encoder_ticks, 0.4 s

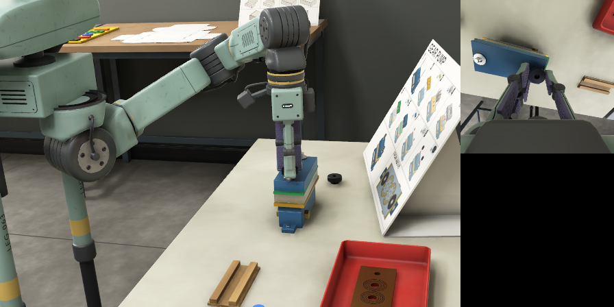R joints -59 107 66 107 65 106 109, 649 6 980, 0 -1 -100, 26 -97 1, 28. Torso joints 574. Base. Camera 920 -1076 1406, -31 89 -34, 95 31 -7
1380,3267,2803,3270,2792,3250,3290,28,574,0,0,2048

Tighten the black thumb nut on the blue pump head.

1380,3267,2803,3270,2795,3251,3292,42,574,0,0,2048
